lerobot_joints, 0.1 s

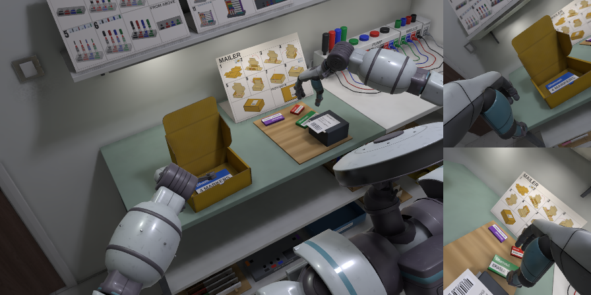R joints 123 57 -77 89 77 -64 18, 886 -345 936, 1 0 -100, 97 26 1, 65, tips 22 15 153, 30 100 154, 6 101 154. L joints 139 86 -87 135 64 -73 56, 622 361 995, 16 1 -99, -98 -5 -16, 59, tips 22 -18 153, 30 -98 155, 6 -98 155. Torso joints 283. Base. Camera -228 524 1879, 71 -29 -64, -46 -88 -11
{"right_j1.pos": 122.6, "right_j2.pos": 56.9, "right_j3.pos": -76.9, "right_j4.pos": 88.9, "right_j5.pos": 76.9, "right_j6.pos": -64.4, "right_j7.pos": 18.0, "right_grip.pos": 54, "right_thumb_x.pos": 21.6, "right_thumb_y.pos": 15.3, "right_thumb_z.pos": 153.3, "right_index_x.pos": 29.6, "right_index_y.pos": 100.5, "right_index_z.pos": 154.5, "right_middle_x.pos": 5.8, "right_middle_y.pos": 100.6, "right_middle_z.pos": 154.3, "left_j1.pos": 139.0, "left_j2.pos": 85.7, "left_j3.pos": -87.1, "left_j4.pos": 135.1, "left_j5.pos": 64.4, "left_j6.pos": -72.7, "left_j7.pos": 56.0, "left_grip.pos": 50, "left_thumb_x.pos": 21.7, "left_thumb_y.pos": -18.0, "left_thumb_z.pos": 153.3, "left_index_x.pos": 29.9, "left_index_y.pos": -97.8, "left_index_z.pos": 154.6, "left_middle_x.pos": 6.1, "left_middle_y.pos": -97.9, "left_middle_z.pos": 154.5, "t1.pos": 283.1, "forward.pos": 0.0, "left.pos": 0.0, "turn_left.pos": 0.0}

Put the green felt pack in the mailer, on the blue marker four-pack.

{"right_j1.pos": 122.0, "right_j2.pos": 56.8, "right_j3.pos": -76.9, "right_j4.pos": 84.4, "right_j5.pos": 78.9, "right_j6.pos": -62.5, "right_j7.pos": 12.7, "right_grip.pos": 55, "right_thumb_x.pos": 21.8, "right_thumb_y.pos": 15.0, "right_thumb_z.pos": 153.3, "right_index_x.pos": 29.6, "right_index_y.pos": 100.7, "right_index_z.pos": 154.5, "right_middle_x.pos": 5.8, "right_middle_y.pos": 101.2, "right_middle_z.pos": 154.3, "left_j1.pos": 139.1, "left_j2.pos": 85.7, "left_j3.pos": -87.0, "left_j4.pos": 135.0, "left_j5.pos": 64.5, "left_j6.pos": -72.7, "left_j7.pos": 55.9, "left_grip.pos": 50, "left_thumb_x.pos": 21.4, "left_thumb_y.pos": -17.1, "left_thumb_z.pos": 153.4, "left_index_x.pos": 29.9, "left_index_y.pos": -97.3, "left_index_z.pos": 154.9, "left_middle_x.pos": 5.6, "left_middle_y.pos": -98.3, "left_middle_z.pos": 154.6, "t1.pos": 282.2, "forward.pos": 0.0, "left.pos": 0.0, "turn_left.pos": 0.0}
